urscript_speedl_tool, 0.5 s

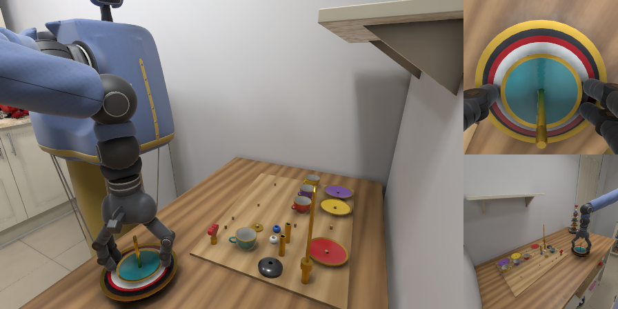R -218 417 455, 0 100 0, -100 0 4, 98, tips 0 -61 177, 15 58 178, -15 59 178. Base. Camera 475, 0 35 94, 100 1 0

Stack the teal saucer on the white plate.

speedl(in_tool([0.000, 0.001, -0.012, 0.00, 0.00, 0.00]), a=5)
rq_move(79)
set_thumb([0.000, 0.000, 0.000])
set_index([0.000, 0.007, 0.000])
set_middle([0.000, 0.003, 0.000])
set_base([0.000, 0.000, 0.000])
